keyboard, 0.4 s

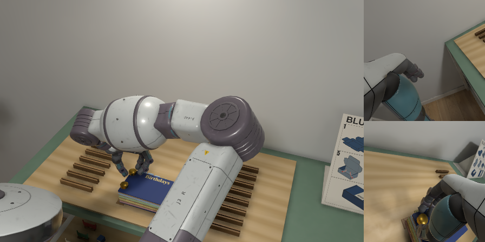R -157 897 917, 1 100 -1, 93 0 37, 27, tips 22 34 153, 34 82 154, 9 82 154. L -710 742 991, 0 100 0, -21 0 -98, 119, tips 21 13 152, 30 -130 154, 6 -130 154. Base. Camera 985, 0 61 80, 100 -1 0

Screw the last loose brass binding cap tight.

R> f1 q45
